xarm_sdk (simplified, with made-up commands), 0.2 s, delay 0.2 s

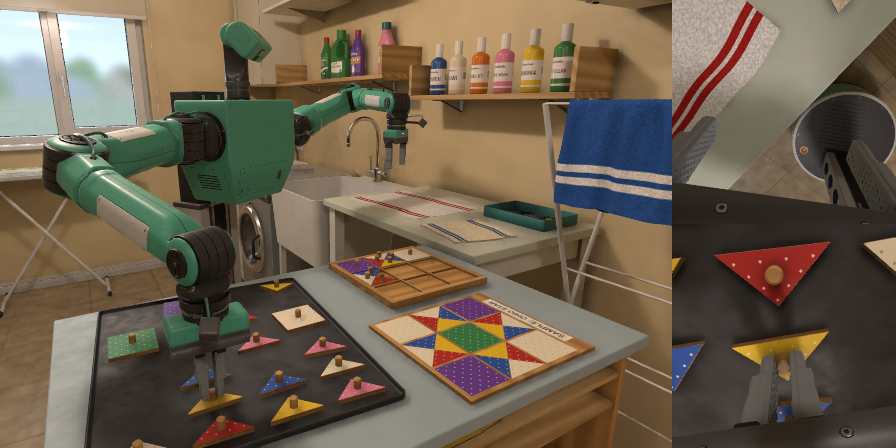R 569 -680 29, -1 -1 -100, -51 -86 1, 11. L 405 411 222, 0 0 -100, 0 -100 0, 110. Base. Camera 1021 -1093 439, -48 84 -26, 87 50 -1
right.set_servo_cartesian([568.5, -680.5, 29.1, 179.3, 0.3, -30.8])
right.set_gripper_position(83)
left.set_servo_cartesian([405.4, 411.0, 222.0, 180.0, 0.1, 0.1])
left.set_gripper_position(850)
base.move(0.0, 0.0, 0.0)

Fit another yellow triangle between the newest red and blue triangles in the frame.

right.set_servo_cartesian([569.2, -675.5, 59.3, 179.5, 0.5, -30.0])
right.set_gripper_position(0)
left.set_servo_cartesian([405.6, 410.7, 222.1, 180.0, 0.0, 0.1])
